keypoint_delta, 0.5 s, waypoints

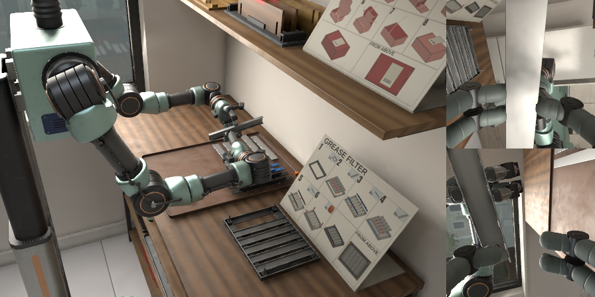R 27 732 1174, -38 24 89, 11 97 -22, 33, tips 0 -25 130, 12 25 131, -12 25 130. L 64 698 1224, 39 14 -91, -11 -97 -20, 23, tips 0 21 129, 12 -19 130, -12 -19 130. Base. Camera 974, 1 53 85, 100 -2 0

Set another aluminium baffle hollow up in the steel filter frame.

R493475516500447495489441518t500500500i500499500m500499500 L500498498506480507497453491t500494497i500505498m500505498 B500500500
